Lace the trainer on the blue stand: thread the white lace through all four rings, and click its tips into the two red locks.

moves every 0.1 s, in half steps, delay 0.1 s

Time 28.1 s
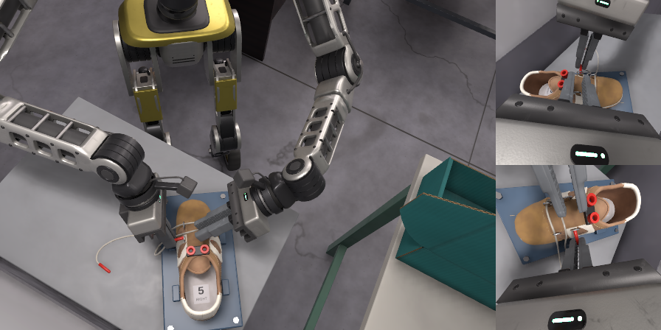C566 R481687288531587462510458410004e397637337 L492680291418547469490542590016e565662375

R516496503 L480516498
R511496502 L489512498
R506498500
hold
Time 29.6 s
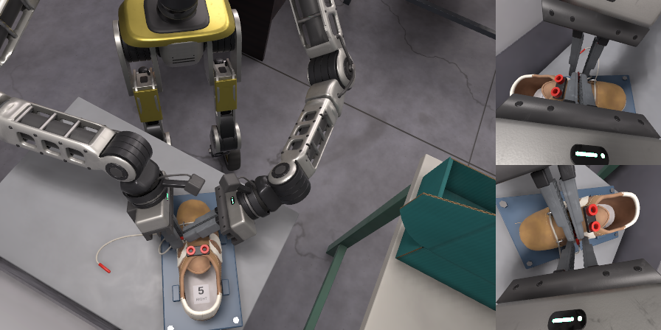C566 R484686289531587462510458410015e400637336 L488683291418547468489543590005e561664375

R497488505 L511498502
R494466515501498497500 L532492508
R497448516503496490500 L540480512500502500500
R506442511506492481500 L529464516501502502500e532486508
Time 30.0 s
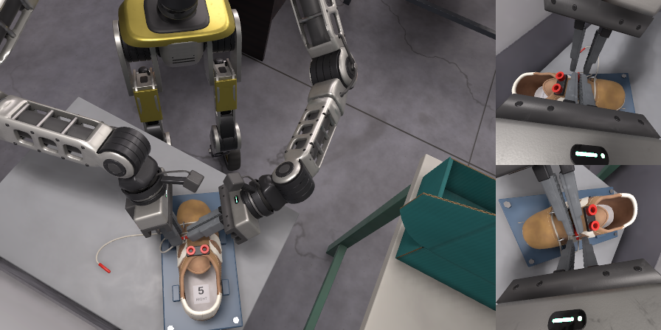C566 R484683290532587463510458410015e398636336 L491682291418547468489543590005e563664376

R512446504509490476500 L515452514501504510500
R515450499508488474500 L511446507503508522500
R516452499507488472500 L510446499501512529500
R516452499509488471500 L506450494502512531500
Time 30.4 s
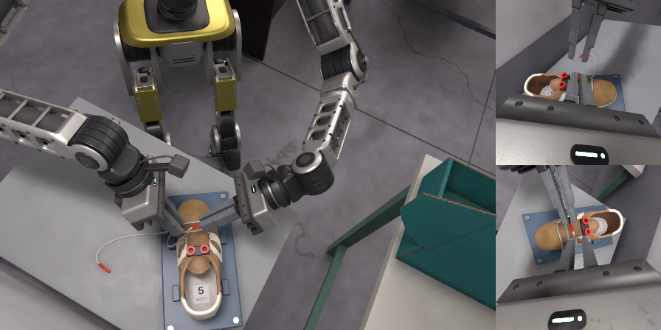C566 R486671292548582470510461409015e394634337 L496673294414541471489541591005e567662377

R516450499509490471503 L506452494503512533500
R516450499509490471500 L506452494503512533500
R516450499507488472500 L508452493504512530500
R515452499507488472500 L508452493504512530500
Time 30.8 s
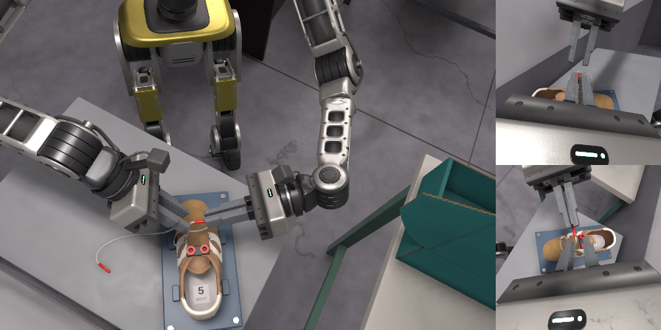C566 R489660292566572480509465407018e392635338 L497662293404520480488537592005e563662374

R513456500506490475500 L509458495503512528500
R510464499506492479500 L507466496501510523500
R508474499506494485500 L507472496501506516500
R506484500503496490500 L503484497501504510500
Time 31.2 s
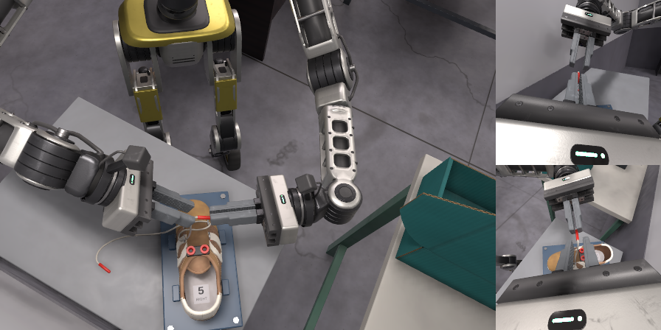C566 R492650291580559489511468406018e392637339 L499652292401499489489532594005e557659369

R503492501 L502492499500502506500
R500496500499500498500 L500496500
R500496500
hold
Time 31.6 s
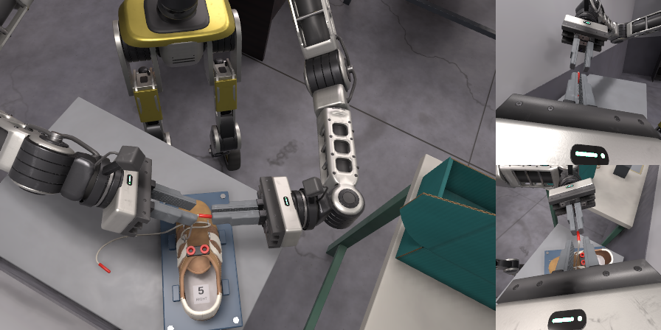C566 R493649291582556491511469406018e392637339 L500651291401495490489532594005e557659369

hold
hold
R512508498500502506497
R522516497499504511500
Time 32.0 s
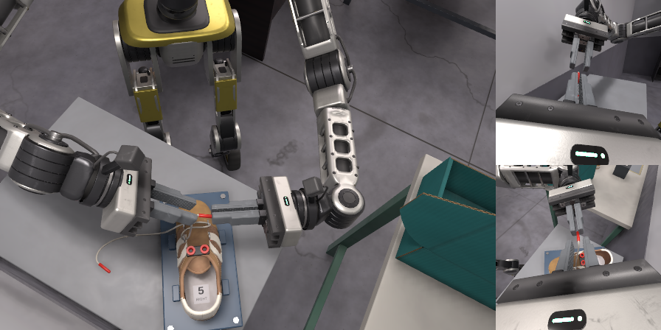C566 R493649291581557490511469406017e393637338 L500650291401495490489532594005e557658369

R522516497499504509500
R512512498499502504500
hold
R502502499
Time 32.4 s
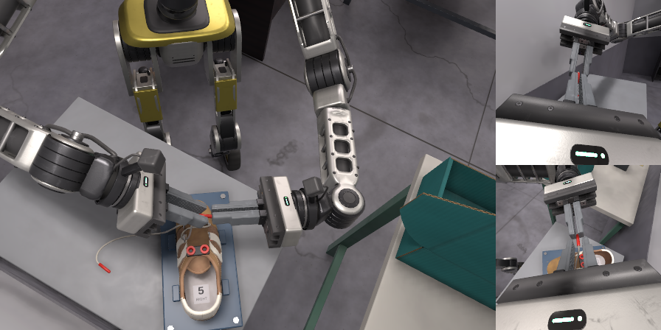C566 R497652291579561489511469406015e396636337 L500651291401495490489532594005e557658369

R502500499500500500484
hold
hold
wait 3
L500500500500500500511
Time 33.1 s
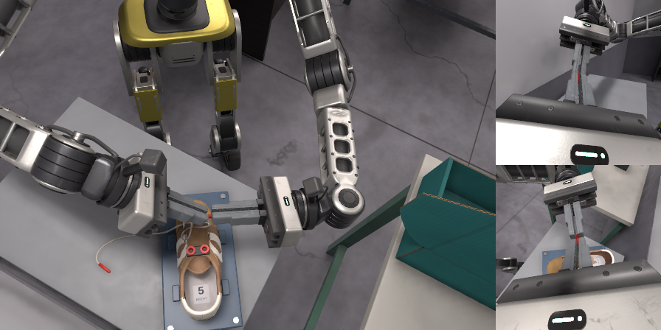C566 R497652291579561489511469406004e396636337 L500650291401495490489532594005e557658369

hold
hold
hold
R496504499501498508500 L515506501
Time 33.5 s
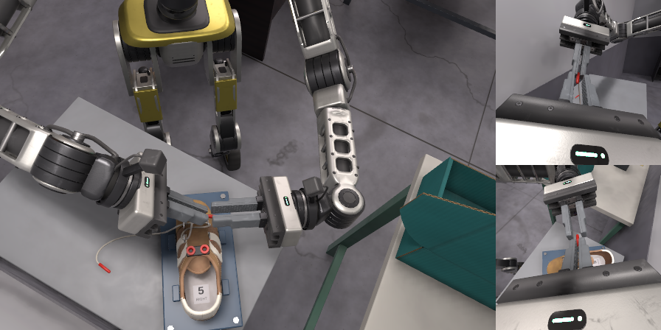C566 R497652291579561489511469406004e396636337 L500651291401495490489532594016e557658369

R488512496499496522500 L539516504499500498500
R483516493496496531500 L548534505497498492500
R480518492497496535500 L534554506496494487500
R480518492497494535500 L516566503494492483500
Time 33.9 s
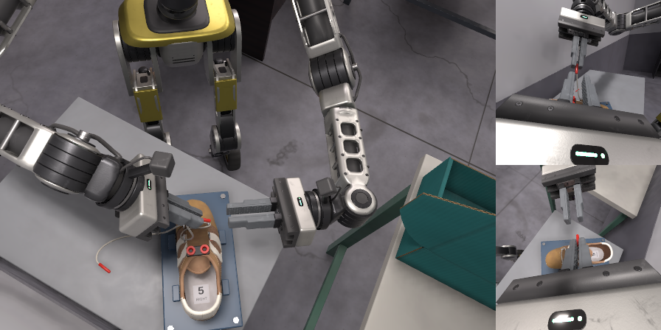C566 R494654290568573489518470406004e398633335 L507656292401498489489533594016e559659370

R480518492497494535500 L507568502494494481500
R480518492497494535500 L505562503494494483500
R478516493495496535500 L505556503495494485500e513510514
R478516493495496535500 L504548501496496487500
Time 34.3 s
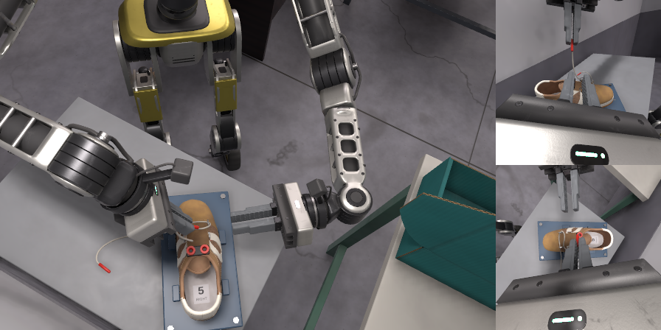C566 R489658288545589490531474408004e406625332 L509671293402512483489539591016e562663374

R478514493497494535500 L504540501496496489500
R478514493497494535500 L503534501497496491500
R480514492497494535500 L503526501499496492500
R482514491497496535500 L503516501498498494500
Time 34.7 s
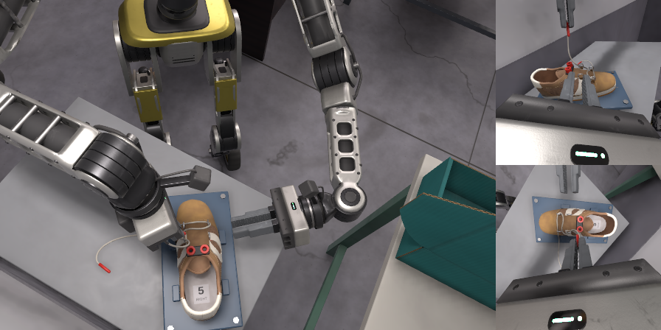C566 R485661286524596489539480410004e411621331 L510678293404518480489542590016e563664376

R484516491497496535500 L502512499
R489516493495494535500 L502508499499500498500
R496516493495494535500
R506518494497494535500
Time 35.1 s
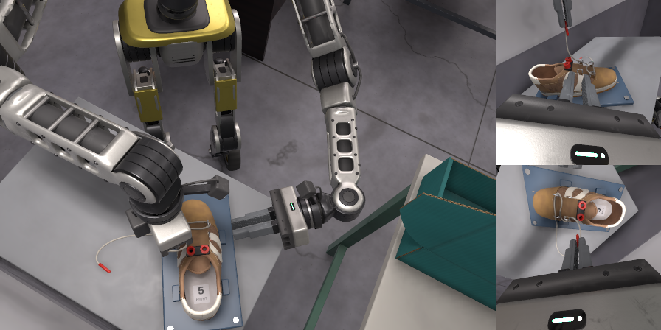C566 R482665284496599486548490413004e424617330 L510680293404520480490543590016e563664376

R521524495496496533500
R532524495495496529500
R533520497495496523500
R527514497497496516500
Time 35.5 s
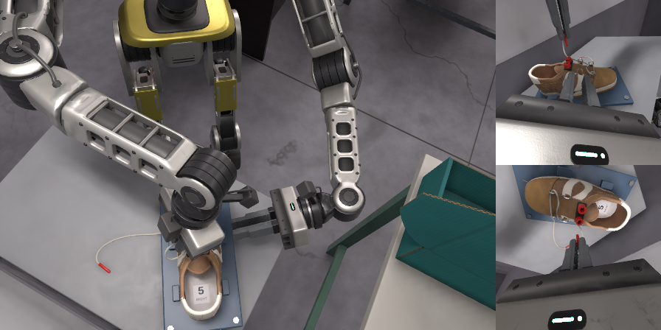C566 R488669283475595483551498414004e441617332 L510680293404520480490543590016e563664376

R516510499499498509500
R510506499
hold
R502502499500500500500
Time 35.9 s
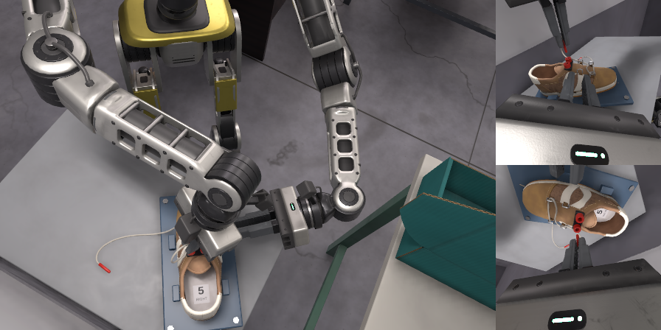C566 R490671283471594482552500415004e446618333 L510680293404520480490543590016e563664376

hold
hold
hold
R500512500499500503500
R498524501497500505500
